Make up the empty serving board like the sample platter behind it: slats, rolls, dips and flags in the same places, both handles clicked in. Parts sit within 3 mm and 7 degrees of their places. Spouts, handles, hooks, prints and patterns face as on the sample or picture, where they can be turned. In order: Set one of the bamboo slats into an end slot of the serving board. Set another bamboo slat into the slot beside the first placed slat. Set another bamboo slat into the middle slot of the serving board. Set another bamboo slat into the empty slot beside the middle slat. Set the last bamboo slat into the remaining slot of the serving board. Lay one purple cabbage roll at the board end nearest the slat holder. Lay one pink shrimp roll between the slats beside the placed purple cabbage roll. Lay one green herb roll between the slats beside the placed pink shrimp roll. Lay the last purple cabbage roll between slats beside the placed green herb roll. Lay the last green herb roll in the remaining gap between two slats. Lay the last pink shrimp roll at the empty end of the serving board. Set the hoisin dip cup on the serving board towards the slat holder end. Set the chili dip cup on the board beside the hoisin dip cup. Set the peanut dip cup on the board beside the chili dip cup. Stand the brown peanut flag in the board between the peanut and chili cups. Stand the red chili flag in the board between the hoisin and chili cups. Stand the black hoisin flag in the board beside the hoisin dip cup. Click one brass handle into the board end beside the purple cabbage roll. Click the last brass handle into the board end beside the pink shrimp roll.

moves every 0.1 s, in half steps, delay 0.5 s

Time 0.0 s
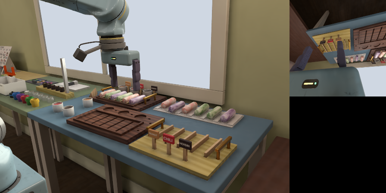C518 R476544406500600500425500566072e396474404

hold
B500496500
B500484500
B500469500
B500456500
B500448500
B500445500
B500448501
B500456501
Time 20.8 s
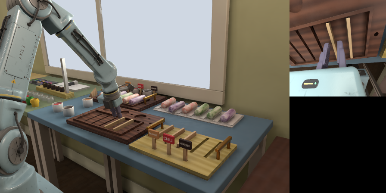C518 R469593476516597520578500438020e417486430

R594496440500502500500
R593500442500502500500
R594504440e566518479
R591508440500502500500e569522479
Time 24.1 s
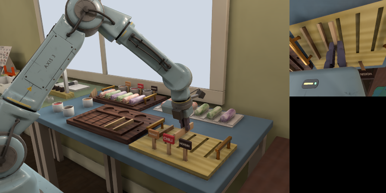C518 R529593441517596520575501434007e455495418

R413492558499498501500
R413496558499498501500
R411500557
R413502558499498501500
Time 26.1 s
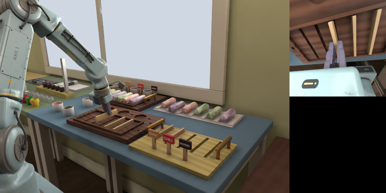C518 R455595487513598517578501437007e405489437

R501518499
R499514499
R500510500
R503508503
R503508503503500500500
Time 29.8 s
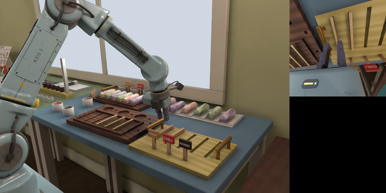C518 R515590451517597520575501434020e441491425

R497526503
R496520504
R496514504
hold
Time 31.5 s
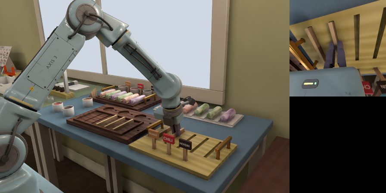C518 R523603447517597520575501433007e455499425

R445454536500498500500
R427460546499498501500
R418472552
R414482557499498501500
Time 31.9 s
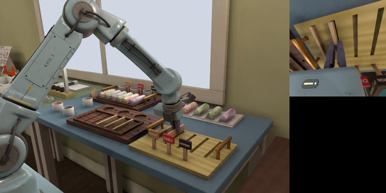C518 R522596447517597520575501433007e450495424

R411488560
R413492558499498501500
R410496558
R411500557499498501500
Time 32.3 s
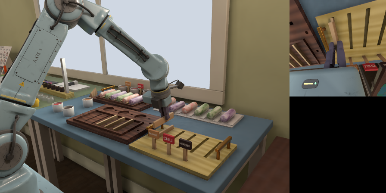C518 R511588454516597520575501434007e439490425

R413504558499498501500
R411508560499498501500e452500513
R410510558499498501500
R411514557
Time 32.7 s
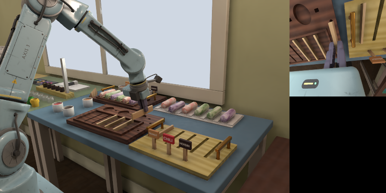C518 R489584468515597519576501435007e422486428

R414520557499498501500e444516530
R421524552e443522534
R435526543e446524534
R454526531e459524530
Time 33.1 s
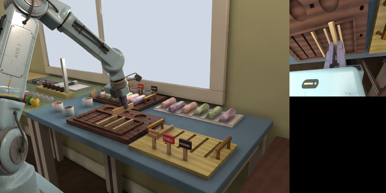C518 R472585479514597518577501436007e413485430

R475524518e480516522
R490516505e495508511
R497508500
hold
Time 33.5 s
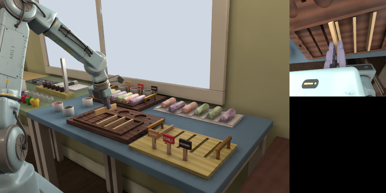C518 R450590492513598517578501437007e398490438

hold
hold
R500512500499498501500
R500524500497498500500
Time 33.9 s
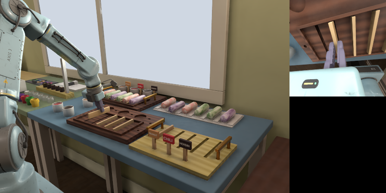C518 R446594495513598517578501437007e395492441

R499524499
R497516497
R501510501
R504508504
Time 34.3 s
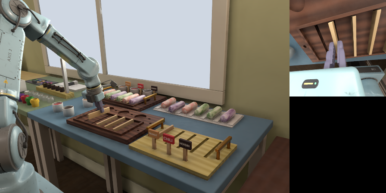C518 R445596495513598517578501437007e395493442

R501508501503500497500
R500508500507500496500
R500508500506500497500
R500506500503500497500
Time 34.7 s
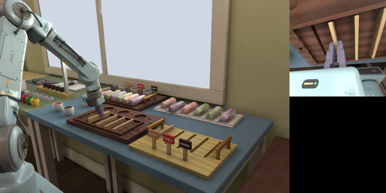C518 R445600495513598516578500438007e396495444

R500504500
R500502500501500499500
hold
hold
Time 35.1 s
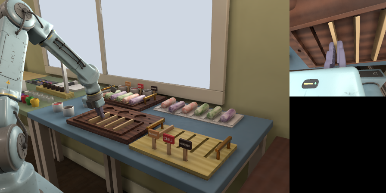C518 R445601495515597519578500438007e396495444

R500500500500500500513
hold
hold
hold
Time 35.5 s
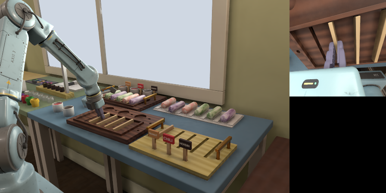C518 R445602495516597520578500438007e396494444

R500498500
R501484499
R504468496
R517460488
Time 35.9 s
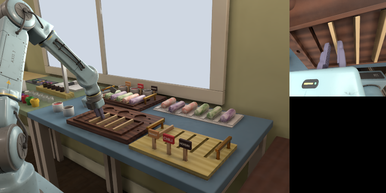C518 R445602495516597520578500438020e396494444

R532464481
R554468468500502500500
R571472457
R583480449499502501500
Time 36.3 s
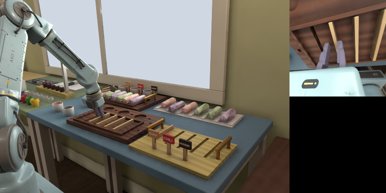C518 R446599494516597520578500438020e396494443

R586486446
R589490446500502500500
R589492446
R587496448500502500500
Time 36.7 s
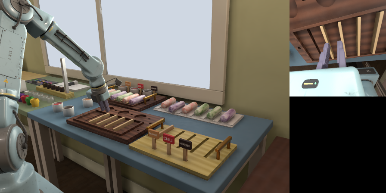C518 R455592489516597520578500437020e399490438

R586500446500504500500
R587502445
R587504448
R587510448500502500500
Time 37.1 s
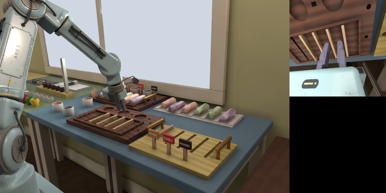C518 R474589477516597520577500436020e411488434

R583514449
R571520457500502500500
R554524466
R532534481
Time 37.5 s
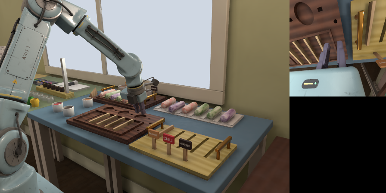C518 R496589465516597520576501435020e428489431

R514538491
R503534500e521512501
R499528501
R496524502
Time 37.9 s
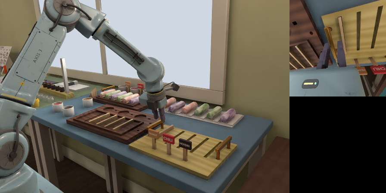C518 R511592456516597520575501434020e438493431

R496518504
R497508503
hold
hold
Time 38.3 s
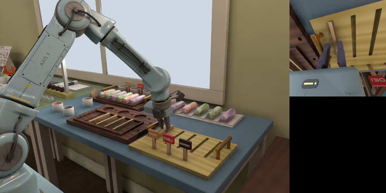C518 R514600454516597520575501434020e446497431

R500500500500500500480
hold
hold
hold
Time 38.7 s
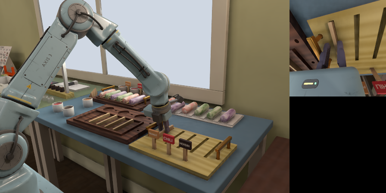C518 R513603455516597520575501434020e446498432

hold
hold
R500498500
R500482500
R500466500
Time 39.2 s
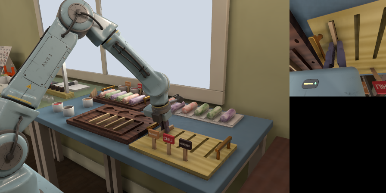C518 R513603455516597520575501434007e446498432

R500454500
R499448501
R488452507
R474460516
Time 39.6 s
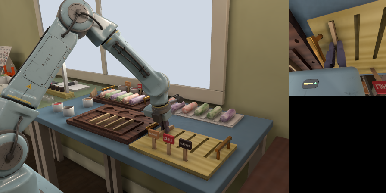C518 R513602455516597520575501434007e445497432

R452470531
R432476543499498501500
R420482551
R413490555
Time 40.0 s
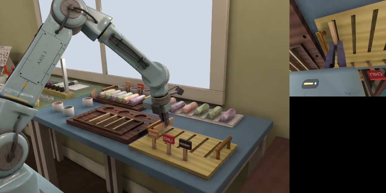C518 R513593455516597520575501434007e442494430

R411494557499498501500
R411496557
R411498557499498501500
R411502557499498501500
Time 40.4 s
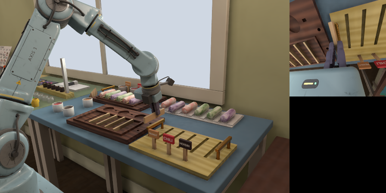C518 R501586462516597520576501435007e428489430

R414506557
R411508557499498501500
R413508555499498501500e452508513
R413512555499498501500
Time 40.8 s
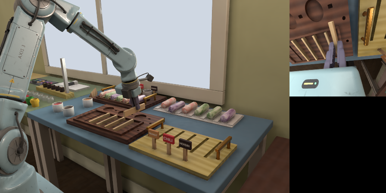C518 R481584475515597519576501435007e414487432

R413518555499498501500e443520526
R417520554499498501500e435528532
R431524545e436534533
R446528534e451532529
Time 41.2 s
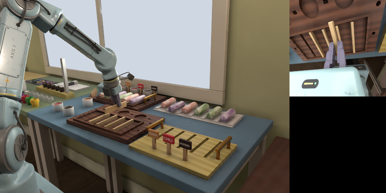C518 R464585485514597518577501436007e404488435

R468526522e475522521
R485522510
R494512503
hold
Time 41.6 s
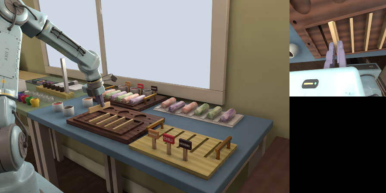C518 R442590498513598517578501437007e388494442

hold
R500500500499500501500
hold
hold
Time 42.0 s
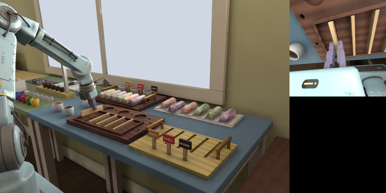C518 R436594502513598517578501437007e384497445

R500512500499498499500
R500524500
R499524499
R500516497
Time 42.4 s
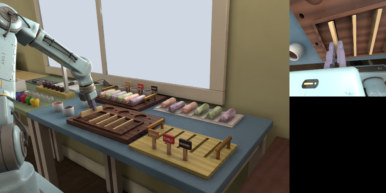C518 R436595502512598516578501437007e385497445

R501510501
R503508503
R501506501501500499500
R500508500504500496500
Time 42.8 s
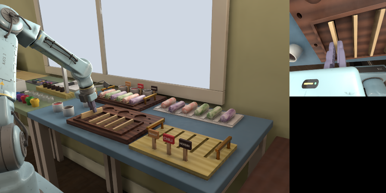C518 R436598502512598516578500438007e385499446

R500508500505500494500
R500508500504500496500
hold
hold
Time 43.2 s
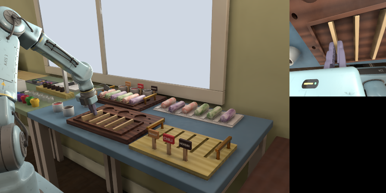C518 R436600502512598516578500438007e385500448

hold
R500500500500500500522
hold
hold
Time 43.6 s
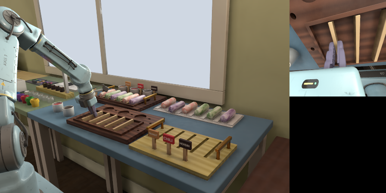C518 R436602502516597519578499438007e384500448

hold
R500496500
R501482499
R507466496
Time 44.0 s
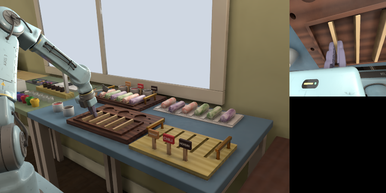C518 R436602502516597519578499438009e384500448

R520460499
R537464504
R564470511501502499500
R584472516
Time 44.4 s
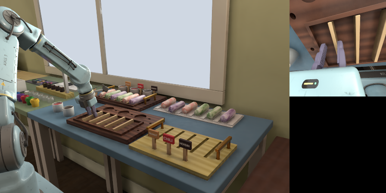C518 R436601502516597519578499438029e384499447

R597476517501502499500
R600482516
R600486516504500498500
R601490518
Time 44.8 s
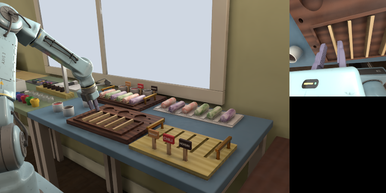C518 R442593502516597519578499438029e388497446

R602492516503502497500
R602494516
R600494516503502497500
R601496518
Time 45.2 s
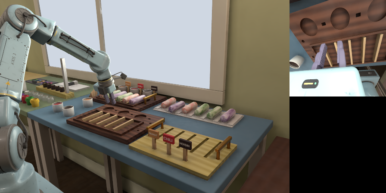C518 R463588507517596520577500437029e402500451

R601500518503502497500
R600502516
R601502518503500497500
R601506518503500497500
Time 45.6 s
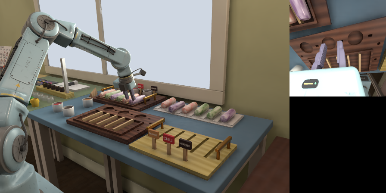C518 R486587511519596522577500436029e417508456

R594510517503502497500
R588512517
R576518516504500498500
R564522513
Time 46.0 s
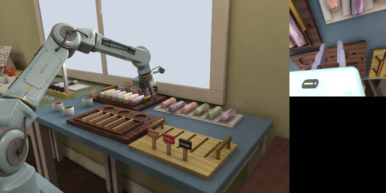C518 R505587514520595523576500435029e430516459

R541520509501500499500
R521520504
R507510504
hold
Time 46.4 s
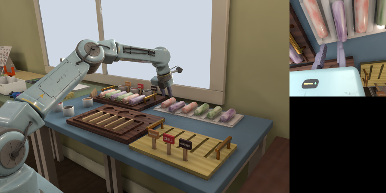C518 R527588518522595524575500434029e449531459

R500500500
hold
R500500500500500500513
hold
